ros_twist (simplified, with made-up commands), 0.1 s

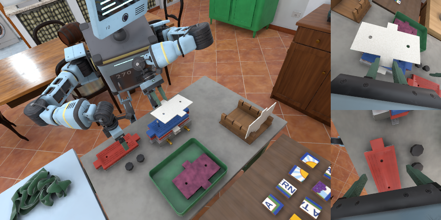R 489 -198 88, 1 0 -100, 97 25 1, 110. L 425 66 171, 63 15 -76, 39 -91 14, 35. Base. Camera 1068 -92 810, -66 17 -73, 39 91 -14

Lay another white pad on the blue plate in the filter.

right_twist: {linear: {x: 0.006, y: -0.127, z: -0.053}, angular: {x: 0.00, y: 0.00, z: 0.00}}
right_gripper: {position: 0.110}
left_twist: {linear: {x: -0.037, y: -0.064, z: -0.055}, angular: {x: 0.40, y: 0.13, z: -0.41}}
left_gripper: {position: 0.025}
cmd_vel: {linear: {x: 0.000, y: 0.000}, angular: {z: 0.00}}
